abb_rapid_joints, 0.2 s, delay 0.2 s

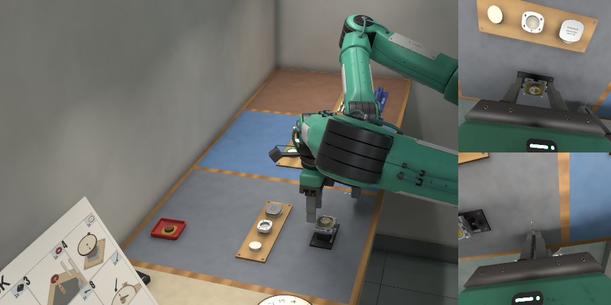R joints 108 24 -105 126 -81 74 -76, 391 -35 41, 0 0 -100, -7 -100 0, 6. L joints 121 33 -118 119 109 -70 72, 475 120 71, -1 0 -100, -6 -100 0, 54. Torso joints 526. Base. Camera 322 1285 820, 26 -85 -45, -96 -27 -4
T_ROB_R: MoveAbsJ [107.9,23.5,-104.7,126.4,-81.0,74.3,-76.4], vmax, fine, tool0;
T_ROB_R: g_MoveTo 5.9;
T_ROB_L: MoveAbsJ [120.8,33.1,-118.3,118.9,108.7,-69.7,72.5], vmax, fine, tool0;
T_ROB_L: g_MoveTo 54.2;
Set_torso [525.7];
Set_base [0.0,0.0,0.0];

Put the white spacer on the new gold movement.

T_ROB_R: MoveAbsJ [107.9,23.5,-104.7,126.4,-80.9,74.4,-76.4], vmax, fine, tool0;
T_ROB_R: g_MoveTo 0.0;
T_ROB_L: MoveAbsJ [116.0,31.1,-118.5,103.5,108.9,-71.8,59.8], vmax, fine, tool0;
Set_base [0.1,0.1,0.0];
